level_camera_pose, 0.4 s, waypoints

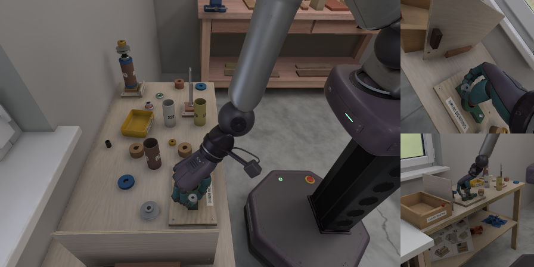R -10 517 289, 1 100 0, -87 1 -49, 15, tips 16 31 124, 23 59 125, 6 62 125, -10 40 60, -21 40 54. Base. Camera 572, 1 70 71, 100 -2 0
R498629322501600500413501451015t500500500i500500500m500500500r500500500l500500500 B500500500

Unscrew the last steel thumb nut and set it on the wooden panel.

R497629323500600499485499401000t500522492i499491497m500489496r500501497l500502497
